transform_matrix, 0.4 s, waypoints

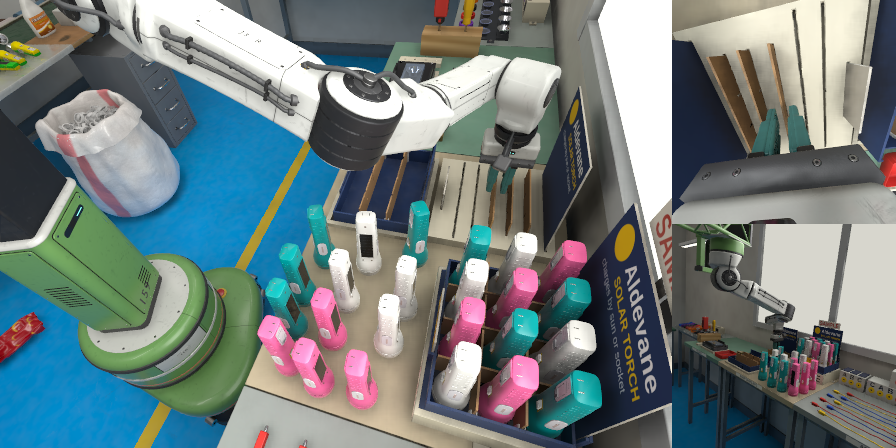R 921 -26 54, 1 0 -100, -93 36 -1, 16. Base. Camera 614 -548 630, -5 63 -78, 99 -6 -11
matrix: -0.363 -0.932 0.005 0.921 -0.932 0.363 -0.003 -0.026 0.001 -0.006 -1.000 0.054; gripper: 0.016
base: 0.000 0.000 0.000

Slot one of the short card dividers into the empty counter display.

matrix: -0.362 -0.932 0.003 0.921 -0.932 0.362 -0.002 -0.026 0.001 -0.003 -1.000 0.029; gripper: 0.010
